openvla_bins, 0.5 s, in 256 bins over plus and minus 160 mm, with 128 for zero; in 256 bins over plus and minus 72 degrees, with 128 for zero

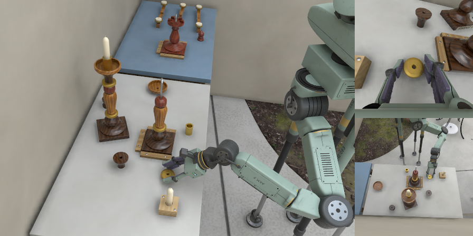R -32 197 1209, -77 35 53, 9 -77 64, 49. Camera 978, 7 -74 -66

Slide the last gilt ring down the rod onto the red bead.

127 113 116 128 127 127 85
